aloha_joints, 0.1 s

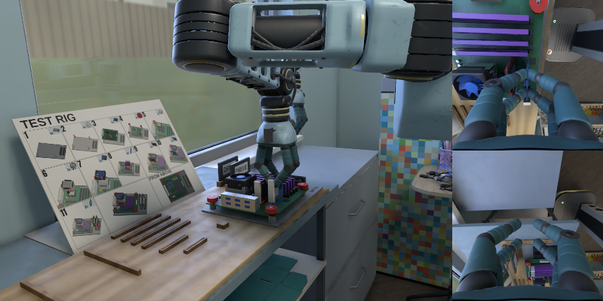R joints 99 61 -103 94 -80 80 33, 498 -296 136, 0 13 -99, -100 2 0, 17, tips 19 -17 131, 19 16 132, -19 17 131, -19 -17 131. L joints 96 31 -106 119 -91 77 -91, 361 64 91, -2 1 -100, -100 -3 2, 0, tips 19 5 130, 19 -5 130, -19 -7 131, -19 5 130. Torso joints 679. Base. Camera -5 783 342, 56 -80 -22, -82 -56 -5
[1.684, 0.544, -1.859, 2.073, -1.582, 1.337, -1.595, 0.00, 0.019, 0.005, 0.130, 0.019, -0.005, 0.130, -0.019, -0.007, 0.131, -0.019, 0.005, 0.130, 1.719, 1.071, -1.795, 1.649, -1.394, 1.398, 0.575, 0.15, 0.019, -0.017, 0.131, 0.019, 0.016, 0.132, -0.019, 0.017, 0.131, -0.019, -0.017, 0.131, 0.679, 0.000, 0.000, 0.000]

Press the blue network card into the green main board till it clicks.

[1.692, 0.547, -1.851, 2.078, -1.572, 1.345, -1.595, 0.00, 0.019, -0.028, 0.103, 0.019, 0.041, 0.074, -0.019, 0.040, 0.073, -0.019, -0.040, 0.075, 1.719, 1.071, -1.795, 1.649, -1.394, 1.398, 0.576, 0.15, 0.018, -0.016, 0.131, 0.019, 0.016, 0.131, -0.019, 0.018, 0.131, -0.019, -0.017, 0.131, 0.679, 0.000, 0.000, 0.000]
